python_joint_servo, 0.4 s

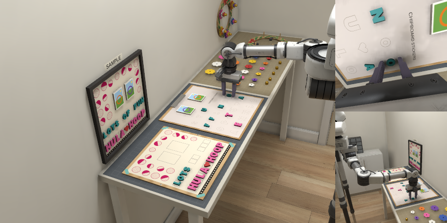R joints 82 82 -95 89 -99 85 -82, 685 -330 15, 0 -1 -100, 100 1 0, 38. Torso joints 655. Base. Camera 135 1134 929, 44 -72 -54, -87 -48 -7
arm.servo_j([1.423, 1.427, -1.659, 1.560, -1.723, 1.488, -1.427])
arm.gripper.move(0.038)
torso.move(0.655)
base.move(0.000, 0.000, 0.000)

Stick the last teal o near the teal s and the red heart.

arm.gripper.move(0.020)
